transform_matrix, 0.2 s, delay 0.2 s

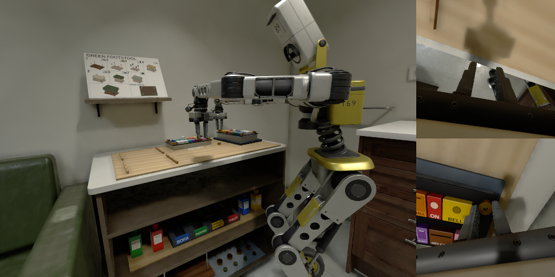R 498 -534 894, 0 0 -100, 94 -33 0, 23. L 517 -4 926, 0 0 -100, -67 -74 0, 31. Base. Camera 318 870 1075, 19 -97 -18, -98 -18 -4
right matrix: 0.333 0.943 0.002 0.498 0.943 -0.333 0.000 -0.534 0.001 0.002 -1.000 0.894; gripper: 0.023
left matrix: 0.741 -0.672 -0.004 0.517 -0.672 -0.741 0.005 -0.004 -0.006 -0.001 -1.000 0.926; gripper: 0.031
base: 0.000 0.000 0.000

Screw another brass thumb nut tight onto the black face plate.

right matrix: 0.957 0.290 0.001 0.498 0.290 -0.957 -0.001 -0.534 0.001 0.001 -1.000 0.894; gripper: 0.018
left matrix: 0.741 -0.671 -0.003 0.516 -0.671 -0.741 0.004 -0.004 -0.005 -0.001 -1.000 0.926
